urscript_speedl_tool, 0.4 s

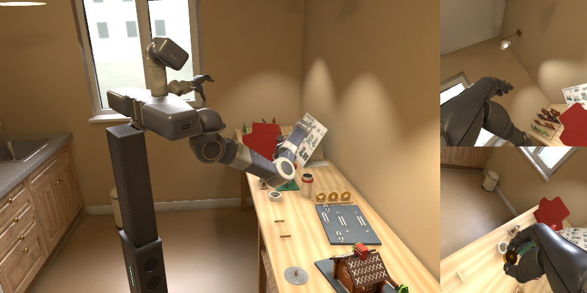R 275 647 1386, 0 100 0, -44 0 90, 22, tips 15 26 124, 24 62 126, 6 63 125, -10 43 56, -22 41 51. L -81 344 1731, 45 64 62, -39 76 -52, 96, tips 15 12 123, 21 -106 124, 4 -106 125, -13 -107 122, -28 -104 102. Base. Camera 942, -1 37 93, 100 4 0

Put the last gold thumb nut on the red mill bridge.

speedl(in_tool([0.001, 0.001, -0.001, 0.00, 0.00, 0.00]), a=5) # right
rq_move(238) # right
set_thumb([0.000, 0.000, 0.000]) # right
set_index([0.000, 0.000, 0.000]) # right
set_middle([0.000, 0.000, 0.000]) # right
set_ring([0.000, 0.000, 0.000]) # right
set_little([0.000, 0.000, 0.000]) # right
speedl(in_tool([-0.001, 0.000, 0.000, 0.00, 0.00, 0.00]), a=5) # left
rq_move(0) # left
set_thumb([0.000, 0.000, 0.000]) # left
set_index([0.000, 0.000, 0.000]) # left
set_middle([0.000, 0.000, 0.000]) # left
set_ring([0.000, 0.000, 0.000]) # left
set_little([0.000, 0.000, 0.000]) # left
set_base([0.057, 0.231, -0.217])
